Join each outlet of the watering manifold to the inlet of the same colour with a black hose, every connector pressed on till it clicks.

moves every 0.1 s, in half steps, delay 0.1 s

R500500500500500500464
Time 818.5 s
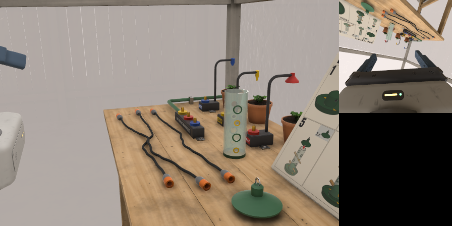C516 R437523379571537561429535562110e385429400

R514502502500496502500
R538506503499492506500
R564514519501484510500
R579522542500478512500
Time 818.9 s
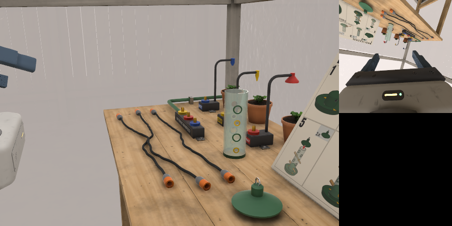C516 R442523379567539564426533558090e387429399

R577526568498472514500
R564528590496470516500
R550530604495468518500
R539530611494466517500
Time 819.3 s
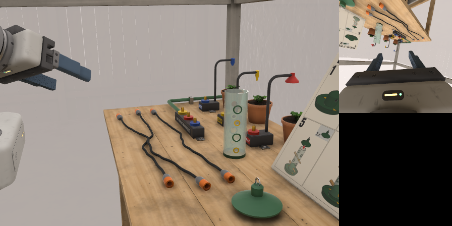C516 R457529396547547575412524540074e396430399

R530530613492464517500
R524528615492464517500
R522528614490464515500
R518528614490464513500
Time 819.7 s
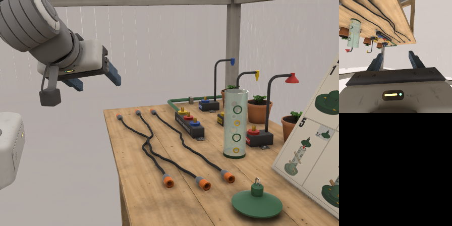C516 R464536420519556581402514514074e405430405

R516528615488464512500
R514526615488464510500
R512526615489464508500
R512526613489466507500
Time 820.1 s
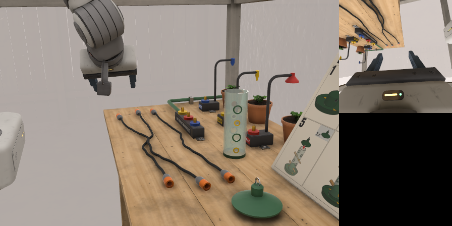C516 R467542448489564576402504482074e417433416

R512528613491472505500
R512528615493476503500
R514526615496484501500
R516526617498494500500
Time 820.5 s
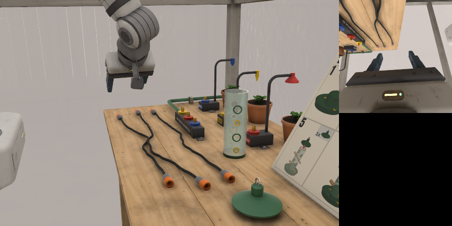C516 R469548470475568569406500465074e425436425

R516526617
R514526617
R514526617
R516526617
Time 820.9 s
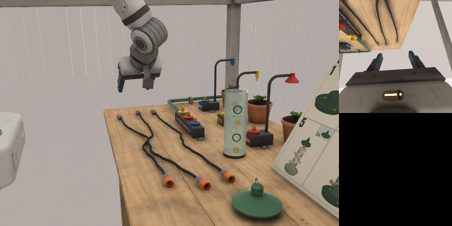C516 R472553496474568568407500464074e432440438

R516528617
R514530615
R514530615
R516532615
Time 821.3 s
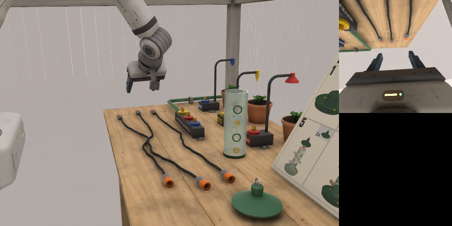C516 R475561524473568568407500464074e438450455

R518536614
R519540608
R516544587
R514546559
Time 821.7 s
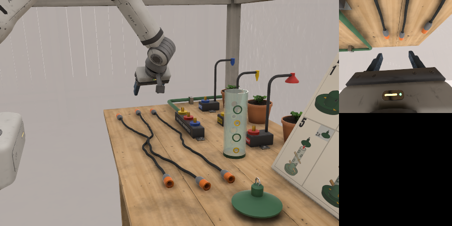C516 R478568545473568568407499464074e442458466

R510534530
hold
R500502500
R500500498
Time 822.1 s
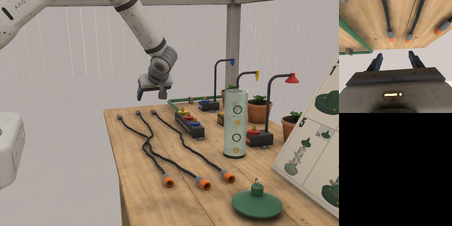C516 R479573551474568569407500464074e445466473

R500500500500500500461
R507504495
R514510486
R517524482
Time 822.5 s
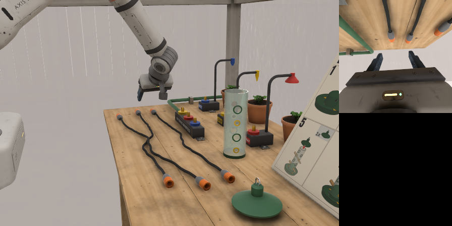C516 R480574550474568569407500464070e445466472

R512538490
R507544497
R502544502
R499534504
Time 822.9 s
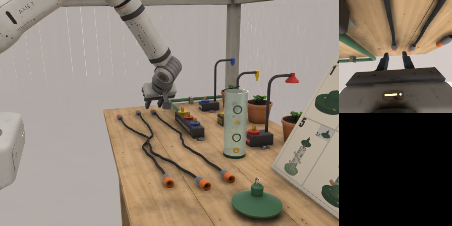C516 R482582548474568569407500464035e449471473

R497526504
R498516502
hold
hold
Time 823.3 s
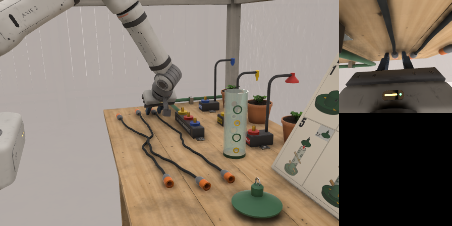C516 R482587549474568569407500464035e451475475

R500500500500500500465
hold
hold
hold
hold
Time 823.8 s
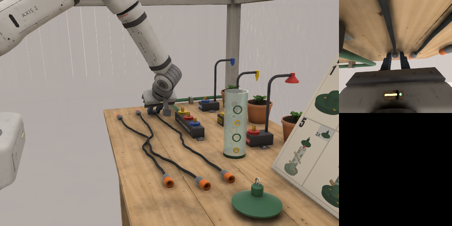C516 R482587549474568569407500464018e451475475

hold
R502496500498500500500
R508484499497496495500
R516472498493488491500
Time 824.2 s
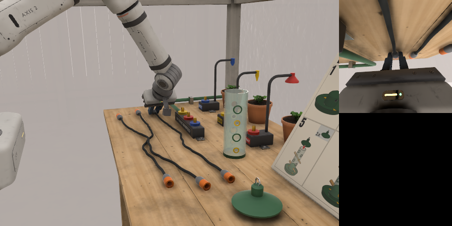C516 R483587549474569568407500464017e451475475

R527470498484478484500
R535478499477470475500
R540482504474466468500
R542484504475464466500
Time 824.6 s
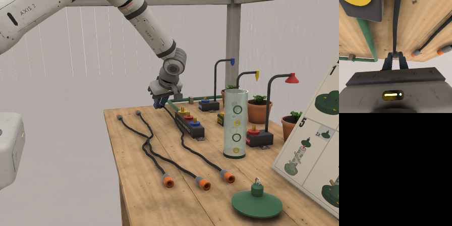C516 R489581549474580554415508447017e449473475

R542488504477464464500
R540490504477464462500
R542488506479464461500
R541486508479466461500
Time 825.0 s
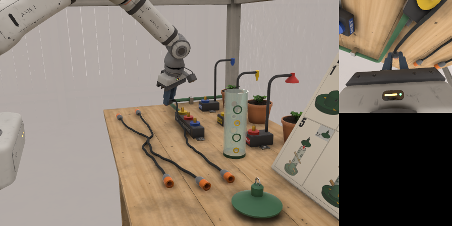C516 R498579550486593533437517425017e447474479

R542486506482466459500
R541486508484464459500
R541484508484464459500
R543484510486466460500
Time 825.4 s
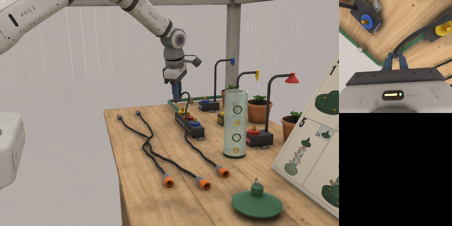C516 R507576551509598520465522409017e443474483

R541482512488464458500
R541480512488464458500
R541478512490464460500
R542478514490462460500
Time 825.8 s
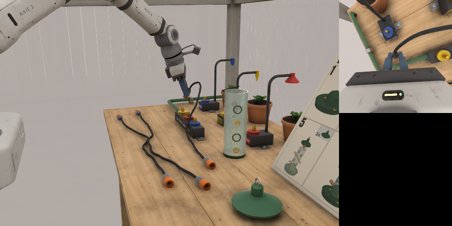C516 R516572554534593517497519402017e440473485

R543476512490462460500
R542474514491462460500
R544476516493464463500
R544484514492468469500
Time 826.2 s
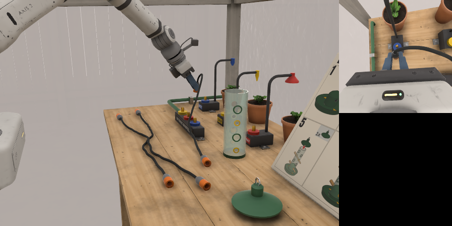C516 R527566558556579525533507406017e439472486

R537500511495478479500
R529512508498488488500
R516510504
hold
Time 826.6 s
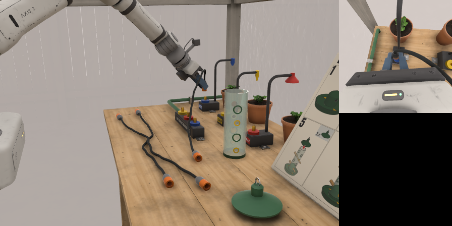C516 R533567560561573529543500410017e442476486

R498498500500500500500
hold
hold
R501510496
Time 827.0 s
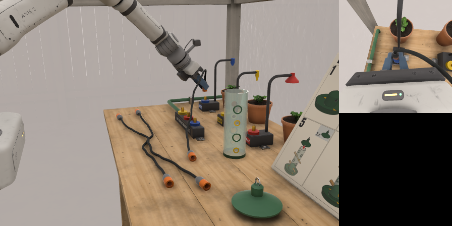C516 R533567560561573529543500410017e442476486

R503522492
R503526492
R500524498
R498524500
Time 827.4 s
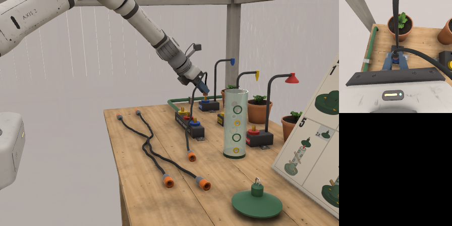C516 R533572559561573529543500410017e443477486

R500528500
R498532500
R498542500
R498548500
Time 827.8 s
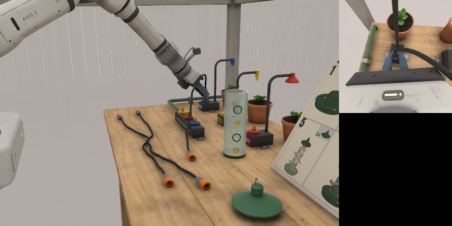C516 R533574559563572530543500410017e444480487

R498556500
R498560500
R500556500
R498536500
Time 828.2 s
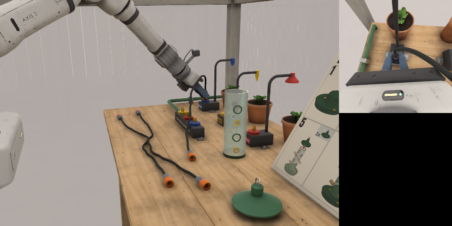C516 R533576559564571530543500410017e444481488

R498520500
R498508500
R498498500
R498496500
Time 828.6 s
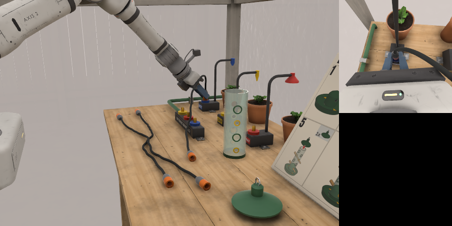C516 R533576559562573530543500410017e444480487

hold
hold
R498496500500500502523
hold
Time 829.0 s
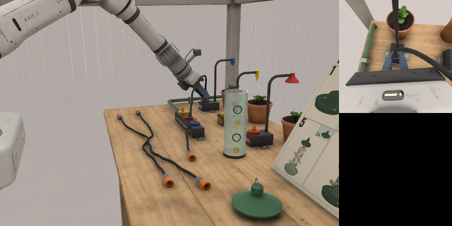C516 R533576559561573530543500410021e444480487

hold
hold
hold
hold
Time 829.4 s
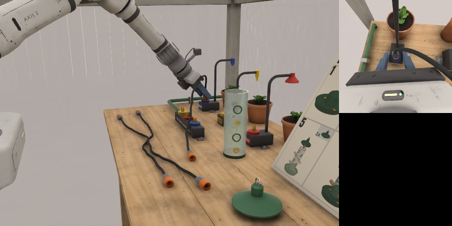C516 R533575559561574529543500410040e444480487

R491492495
R474480484
R461468460490498499500
R458462429474496496500
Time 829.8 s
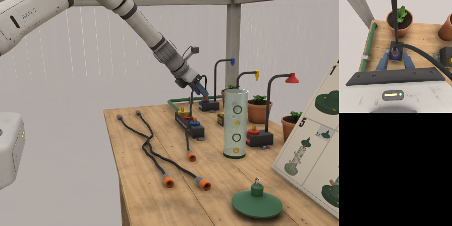C516 R530572556561574529544499410040e442476486

R465466406460492498500
R474476395449490501500
R481484392445488504500
R485490395443488506500
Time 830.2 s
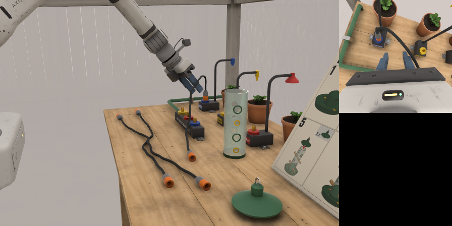C516 R523566533560579506550468420040e436462478

R489492395444488510500
R490496398445488514500
R490498402445486518500
R489498404447486521500
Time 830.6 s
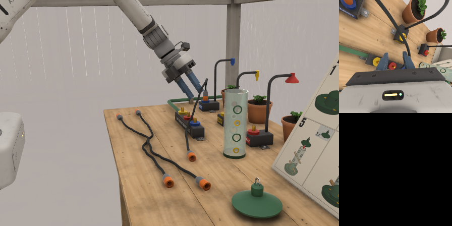C516 R521565514555582482560447440040e435459475

R489500404450486525500
R489502404451488529500
R489504408453488532500
R489506408455486534500
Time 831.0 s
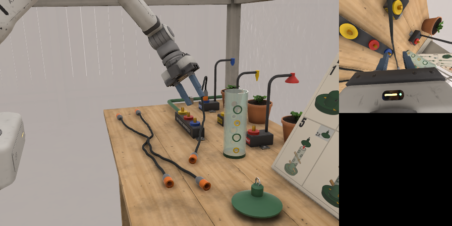C516 R519565493543580457576443469040e438459473

R487506405456488536500
R487508405460490539500
R487512405462490541500
R486516401464490543500
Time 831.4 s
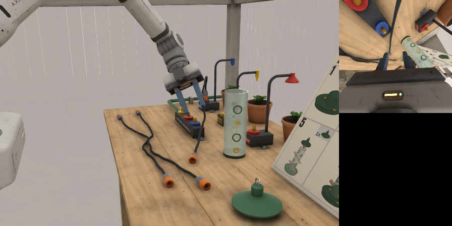C516 R516566473526572436591460493040e443462470

R484522401467490544500
R482528402471492544500
R484536417477494537500
R488540442484496524500
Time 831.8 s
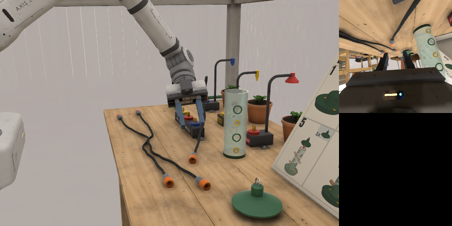C516 R513572452509561422600492505040e451468466

R493532467492498511500
R496516487497500504500
hold
hold
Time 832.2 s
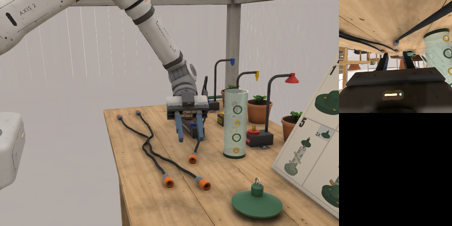C516 R512577445505558419600500507040e456473465

R504500488500506500496
R505502477500510500500
R504516472500514500500
R501528478500516500500
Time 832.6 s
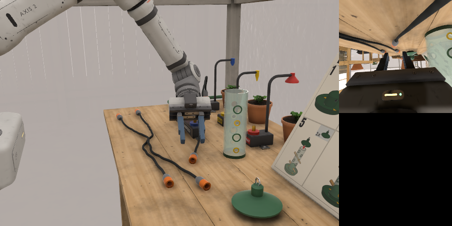C516 R513578442501558418600500502036e457474463

R500534484500512500500
R499534490
R499526494
R499518496
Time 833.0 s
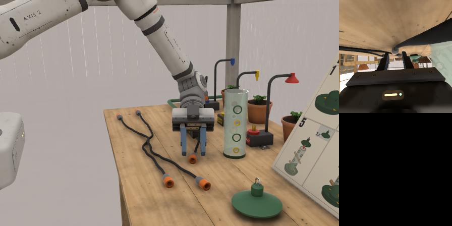C516 R513585439495558418600500495036e461480462

hold
R500502500
hold
hold
R498500500500502500464
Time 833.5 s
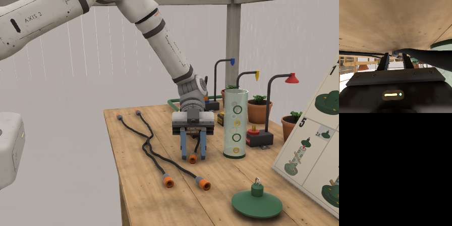C516 R513587439496558418600500495036e462481462

hold
hold
hold
hold
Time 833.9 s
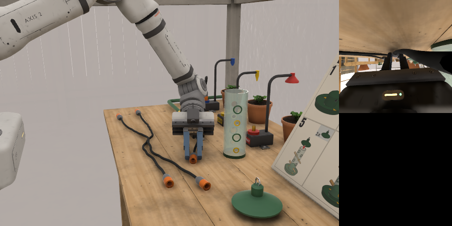C516 R513587439495558418600500494018e462482462

hold
R500498502502500500500
R494488513508502503500
R488478527513504506500
R484476540529510512500
